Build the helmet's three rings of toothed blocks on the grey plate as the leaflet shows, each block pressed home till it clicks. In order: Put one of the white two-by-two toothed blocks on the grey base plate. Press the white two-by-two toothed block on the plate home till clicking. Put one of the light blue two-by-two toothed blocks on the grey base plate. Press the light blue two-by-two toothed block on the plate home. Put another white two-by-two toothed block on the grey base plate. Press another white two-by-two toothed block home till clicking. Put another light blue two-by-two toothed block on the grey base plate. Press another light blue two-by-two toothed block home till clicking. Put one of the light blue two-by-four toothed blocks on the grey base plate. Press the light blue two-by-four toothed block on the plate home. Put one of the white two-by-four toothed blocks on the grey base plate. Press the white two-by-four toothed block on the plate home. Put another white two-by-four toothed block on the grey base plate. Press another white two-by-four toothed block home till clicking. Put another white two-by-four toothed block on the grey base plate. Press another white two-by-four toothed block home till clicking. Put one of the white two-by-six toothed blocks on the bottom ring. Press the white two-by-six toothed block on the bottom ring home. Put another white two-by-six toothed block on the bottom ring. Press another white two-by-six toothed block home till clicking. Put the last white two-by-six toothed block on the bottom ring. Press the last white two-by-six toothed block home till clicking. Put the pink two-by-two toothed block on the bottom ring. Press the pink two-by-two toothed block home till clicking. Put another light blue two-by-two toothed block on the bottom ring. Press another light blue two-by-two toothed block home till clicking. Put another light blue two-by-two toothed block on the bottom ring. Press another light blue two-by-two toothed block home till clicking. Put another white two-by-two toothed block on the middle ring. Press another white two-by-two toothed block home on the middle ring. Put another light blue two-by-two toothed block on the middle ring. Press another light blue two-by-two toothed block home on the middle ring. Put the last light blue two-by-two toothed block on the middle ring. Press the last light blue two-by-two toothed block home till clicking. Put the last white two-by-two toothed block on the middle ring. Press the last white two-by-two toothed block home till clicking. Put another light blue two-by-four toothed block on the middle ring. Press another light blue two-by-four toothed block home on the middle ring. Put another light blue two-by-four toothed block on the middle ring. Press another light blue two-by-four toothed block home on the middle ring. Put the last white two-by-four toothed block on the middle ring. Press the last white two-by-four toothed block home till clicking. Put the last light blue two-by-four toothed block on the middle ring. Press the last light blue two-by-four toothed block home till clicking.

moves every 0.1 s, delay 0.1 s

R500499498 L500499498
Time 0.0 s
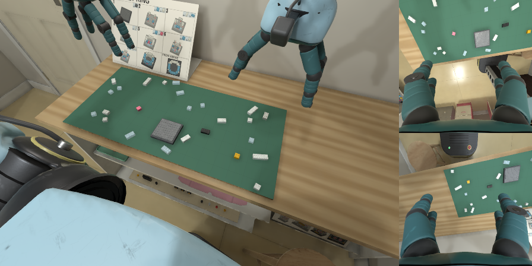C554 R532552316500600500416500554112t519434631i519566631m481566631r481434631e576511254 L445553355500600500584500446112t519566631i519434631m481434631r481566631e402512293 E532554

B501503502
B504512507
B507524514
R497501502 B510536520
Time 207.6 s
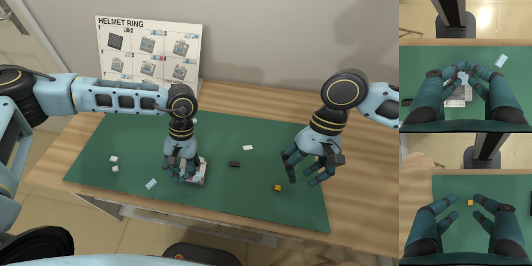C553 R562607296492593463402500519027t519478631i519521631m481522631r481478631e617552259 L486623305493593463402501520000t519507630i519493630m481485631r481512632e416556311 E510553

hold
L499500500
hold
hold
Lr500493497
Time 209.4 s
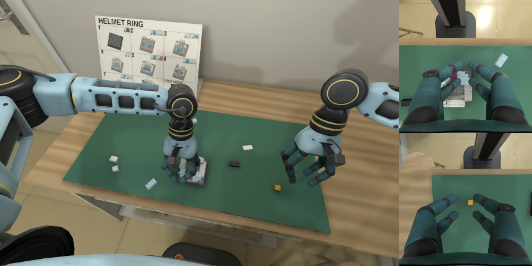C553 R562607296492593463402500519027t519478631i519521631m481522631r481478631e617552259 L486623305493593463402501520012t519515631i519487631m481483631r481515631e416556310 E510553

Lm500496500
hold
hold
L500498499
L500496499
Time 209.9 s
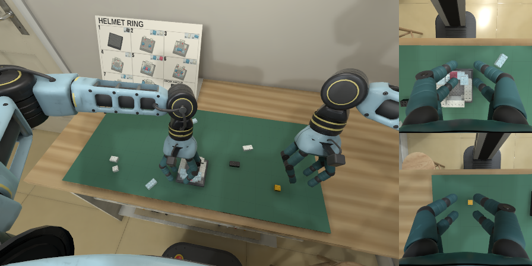C553 R562607296492593463402500519027t519478631i519521631m481522631r481478631e617552259 L486623305493593463402501520027t519522631i519479631m481478631r481522631e416556310 E510553

L499492499
L497490499
L493490500
L487493501
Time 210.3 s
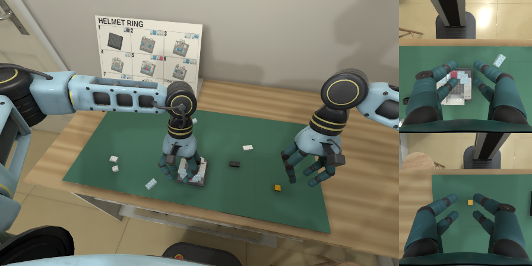C553 R562607296492593463402500519027t519478631i519521631m481522631r481478631e617552259 L485621305493593464402501520027t519522631i519478631m481478631r481522631e415555310 E510553

L485497502
L487501501500500501500
L491504500
L496506499
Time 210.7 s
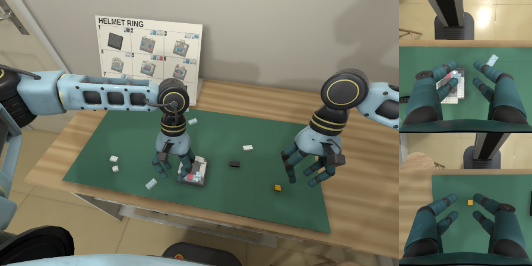C553 R563607296492593463402500519027t519478631i519521631m481522631r481478631e618552259 L481620305493593464402500520027t519522631i519478631m481478631r481522631e412554309 E510553

L499509499
L500513498
L500514498
L499513498
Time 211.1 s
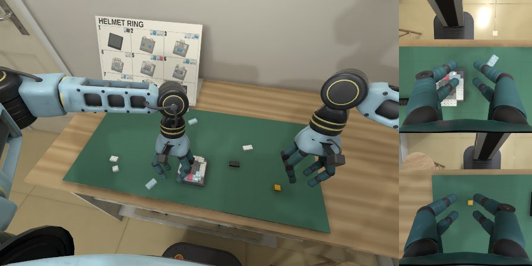C553 R562607297492593464402499519027t519478631i519521631m481522631r481478631e617552260 L481622306493593464402501520027t519522631i519478631m481480629r481522631e411555309 E510553

hold
Lm500495504
L496510500m500494505
Lm500493506
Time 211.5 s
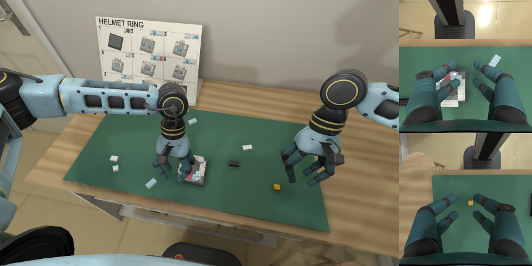C553 R562608297492593464402499519027t519478631i519521631m481522631r481478631e617552261 L481622306494593465402502520027t519522631i519478631m481482628r481522631e411556310 E510553

L496509500m500492506
L497501500m500492506
L494492500498498503500m500491506
L480485501498493502500m500491506
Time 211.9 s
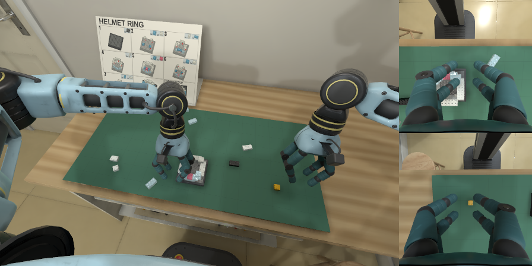C553 R562608297492593464402499519027t519478631i519521631m481522631r481478631e617552260 L481622306494593465402502520027t519522631i519478631m481481630r481522631e411555309 E510553

L462481503499486502500m500492504
L441485505500479501500m500500499
L426495506500474501500m500504497
L418507508499471501500m500505497
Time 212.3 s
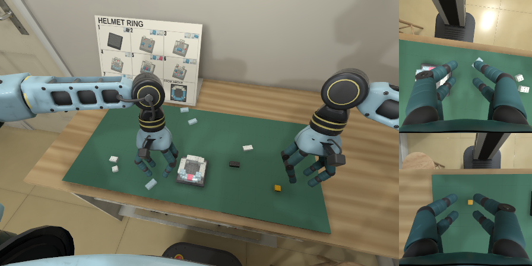C553 R562607296492593464402499519027t519478631i519521631m481522631r481478631e617552259 L468616307499593463400501503027t519522631i519478631m481474634r481522631e400553302 E510553

L418514509499471501500m500503498
L427519509499474501500
L438521507500479501500m500501499
L456522505500485501500
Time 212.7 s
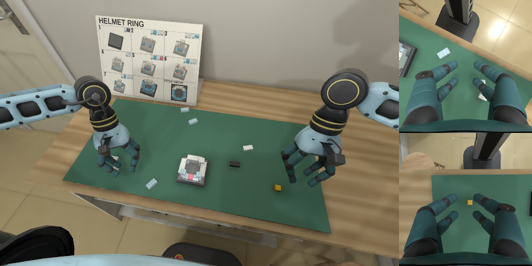C553 R563607297492593463402500519027t519478631i519521631m481522631r481478631e618552259 L443621310512593464404501471027t519522631i519478631m481478632r481522631e383554281 E510553

L473520502500491501500
L487515501500495501500
L495510500
hold
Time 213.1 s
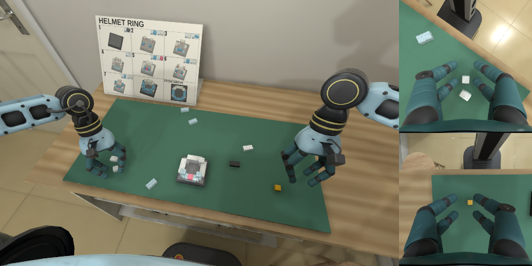C553 R563607297492593463402500519027t519478631i519521631m481522631r481478631e618552259 L433627312515592465408500461027t519522631i519478631m481479631r481522631e379554274 E510553

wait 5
L501499499
hold
hold
L501506499500502500500t500494500i500505500m500505500r500495500
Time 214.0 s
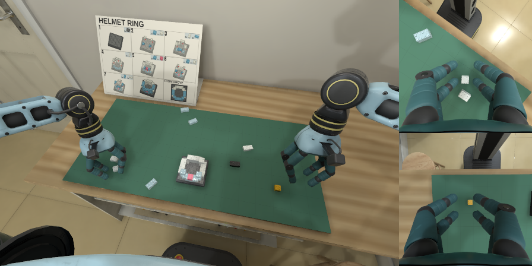C553 R563607297493593463402500519027t519478631i519521631m481522631r481478631e618552259 L433628312515593465408500460027t519522631i519478631m481479631r481522631e379554274 E510553

L501512499500504500500
L500513499500504500500t500494500i500505500m500505500r500495500
L500508500t500494500i500505500m500505500r500495500
L500503500501501500500t500494500i500505500m500505500r500495500
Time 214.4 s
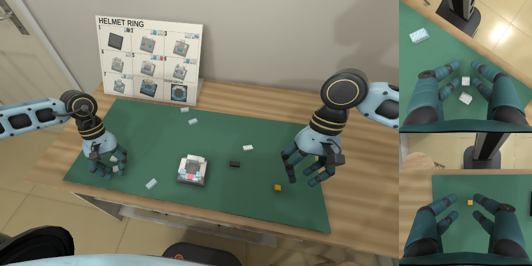C553 R563607297493593463402500519027t519478631i519521631m481522631r481478631e618552259 L433631312514592465407500464017t519516631i519483631m481483631r481518631e379555276 E510553

L500501499t500494500i500505500m500505500r500495500
Lt500494500i500505500m500501500r500499500
Lt500494500i500505500m500500499
Li500505500m500500499
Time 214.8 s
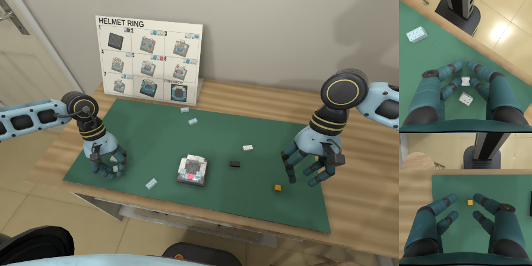C553 R563607297493593464402500519027t519478631i519521631m481522631r481478631e618552260 L433632312513593465407500464004t519509632i519488631m481486632r481515632e379555276 E510553

Li500505500
Li500503500r500498500
Lt500495498i500505498m500506499r500493498
Lr500494498
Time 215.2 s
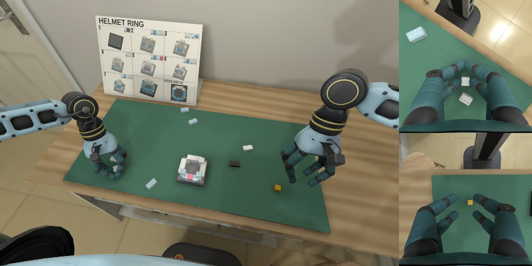C553 R563607297493593463402500519027t519478631i519521631m481522631r481478631e618552260 L433632312513593465407500464000t519506632i519492632m481485631r481515631e379555276 E510553

Lt500496498r500494498
L500499499m500504498
Lm500504498
L500498499
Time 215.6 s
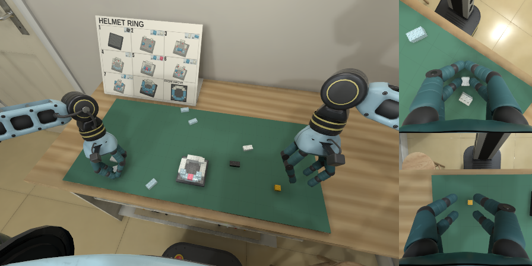C553 R563607297493593463402500519027t519478631i519521631m481522631r481478631e618552260 L433632312513593465407500464000t519505631i519492631m481486631r481514631e379555276 E510553

L500495499
L502490499i500504497
L504484499500501500500
L514479500500504500500i500504498
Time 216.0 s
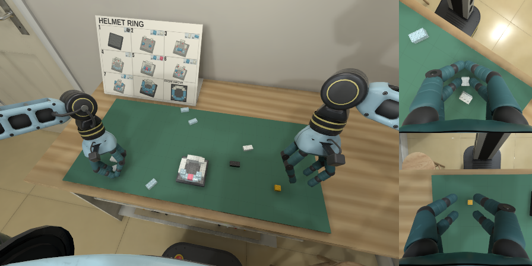C553 R563607297493593463402500519027t519478631i519521631m481522631r481478631e618552259 L433630312513593465407500464000t519504631i519492631m481486631r481514631e379555275 E510553

L528476501500508500500i500504498
L545476503500513500500t500498499e518496536
L558478504500517500500e529495548
L567481505500519500500e539495555
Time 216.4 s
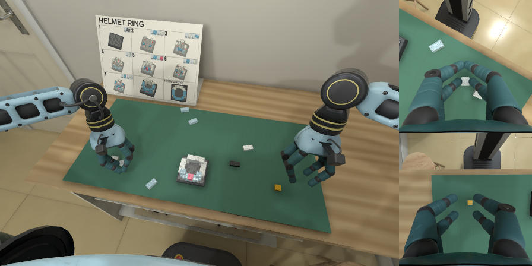C553 R563607297493593463402500519027t519478631i519521631m481522631r481478631e618552260 L444622313510593464403500474000t519504631i519492631m481486631r481514631e382554280 E510553

L570484504500520500500e547495556
L572488504500520499500i500503499e556496555
L573492505500520499500
L569497505500519499500
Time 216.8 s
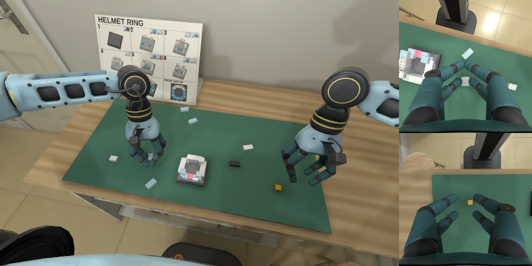C553 R563607296493593463402500519027t519478631i519521631m481522631r481478631e618552259 L466617314500593463400499497000t519504631i519492631m481486631r481514631e396552298 E510553

L562502504501517499500
L548507502501513499500
L531512501501509499500
L516513500
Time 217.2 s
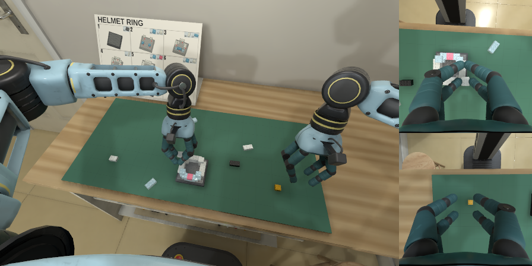C553 R562607296493593463402500519027t519478631i519521631m481522631r481478631e617552259 L486617316493593463401499517000t519504631i519491631m481486631r481514631e416552311 E510553

L506511500
hold
L499503500500500499500
hold
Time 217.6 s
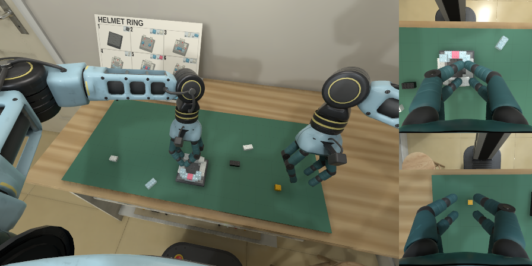C553 R562606296492593463402500519027t519478631i519521631m481522631r481478631e617552259 L489621316493593464402500519000t519504631i519491631m481486631r481514631e422554313 E510553

hold
hold
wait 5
L499501499500500501500
L499503499
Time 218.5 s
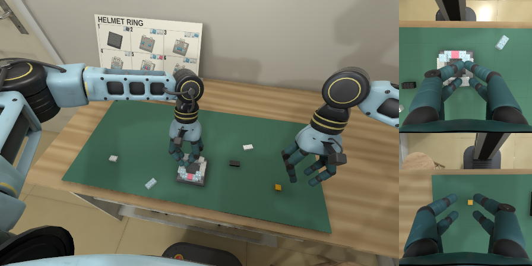C553 R562606296492593463402500519027t519478631i519521631m481522631r481478631e617552259 L489621316493593463402500519000t519504631i519491631m481486631r481514631e421554312 E510553

L499503499
L499503499
hold
hold
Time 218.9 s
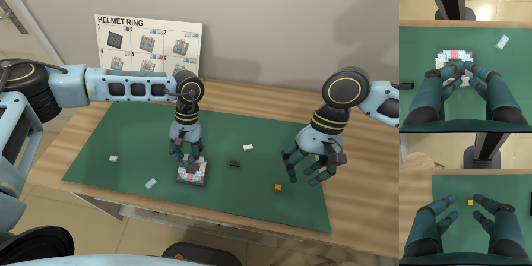C553 R562606296492593463402500519027t519478631i519521631m481522631r481478631e617552259 L488622316492593463402499519000t519504631i519491631m481486631r481514631e422554313 E510553

hold
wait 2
Lt500500499i500502499m500504499r500496498
Lt500508500i500495500m500499500r500500499
Lt500516500i500488500m500494500r500506500
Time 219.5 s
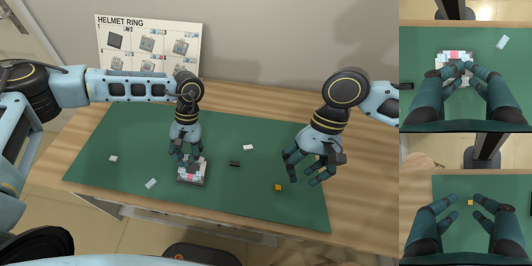C553 R562606296492593463402500519027t519478631i519521631m481522631r481478631e617552259 L488622316492593463402499519000t519505631i519491631m481486631r481514631e422555313 E510553

Lt500516500i500486500m500493500r500507500
Lt500511500m500494500r500507500
Li500495500r500504500
Lt500501500
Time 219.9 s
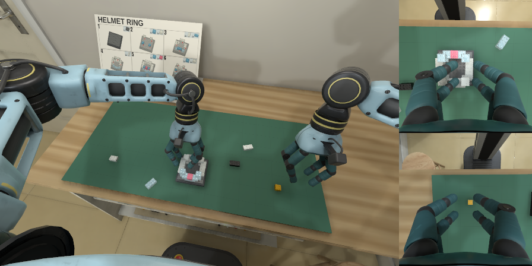C553 R562606296492593463402500519027t519478631i519521631m481522631r481478631e617552259 L488622316492593463402499519027t519522631i519478631m481479631r481521631e422555313 E510553

hold
L499499499t500499500i500501500
L499496499
L498492499
L497489499
L492489500
